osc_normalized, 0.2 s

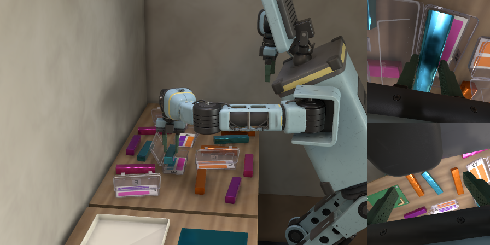R 259 -149 323, 0 0 -100, 0 100 0, 110. L 591 125 70, -2 9 -100, -98 -18 1, 35. Base. Camera -27 1970 950, 27 -89 -37, -96 -29 0

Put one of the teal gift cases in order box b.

[0.000, 0.000, 0.000, 0.000, 0.000, 0.000, -1.00, 0.000, -0.017, -0.024, -0.040, -0.009, -0.001, 0.41, 0.000, 0.000, 0.000]
